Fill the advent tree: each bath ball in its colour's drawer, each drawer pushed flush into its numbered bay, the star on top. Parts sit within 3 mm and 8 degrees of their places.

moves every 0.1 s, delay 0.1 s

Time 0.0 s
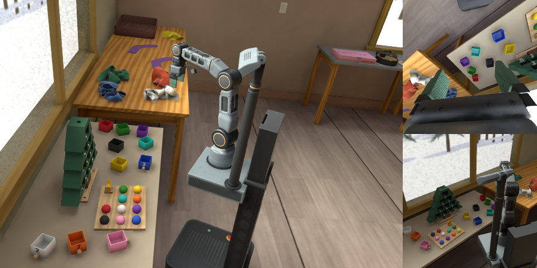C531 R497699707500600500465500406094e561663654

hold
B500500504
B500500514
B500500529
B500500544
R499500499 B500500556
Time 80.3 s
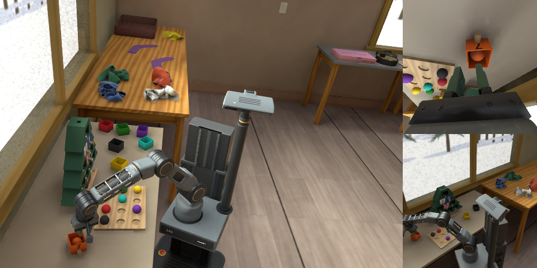C531 R419789505487597519416500445025e489726551

R497505472498507500500
R498502486499504500500
R499501494
hold
hold
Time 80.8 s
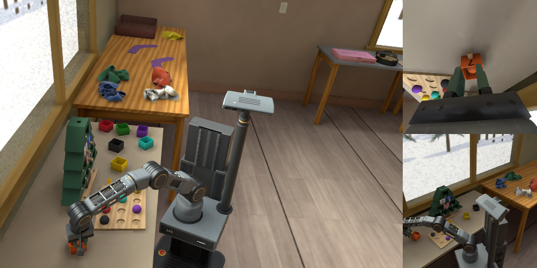C531 R419791494490598519411500453025e485736543

R500500500
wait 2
R499510501
R498522503
R498535505
R498541505
R498539505
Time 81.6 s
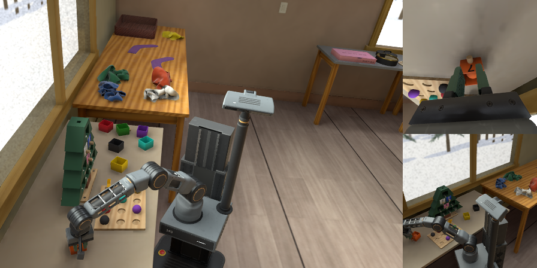C531 R418799495490598518412500453025e484737543

R498530504499499500500
R499521503
R499515502
R500509501
hold
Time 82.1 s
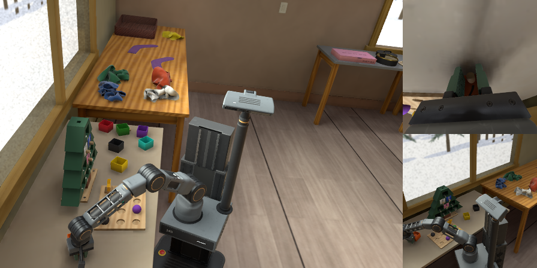C531 R417814497490598518412500453025e482740542

hold
R500499500500500500474
hold
R499500500
hold
hold
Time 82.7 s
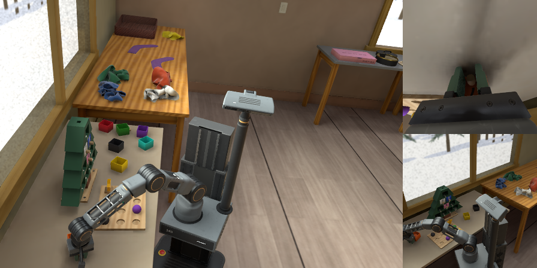C531 R417815497490598518412499453019e482740542

hold
hold
hold
R500488500501497500500
R501475502501493500500
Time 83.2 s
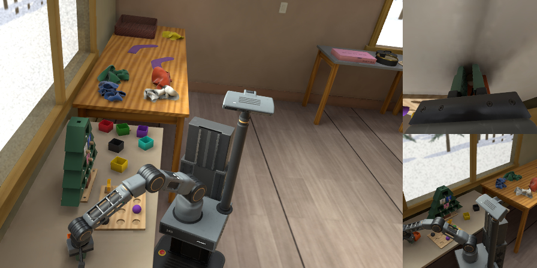C531 R417815497490598518412499453014e482740542

R502462508501488501500
R505461517502485501500
R510470530503483501500
R515484542503484501500
R517495549502485501500
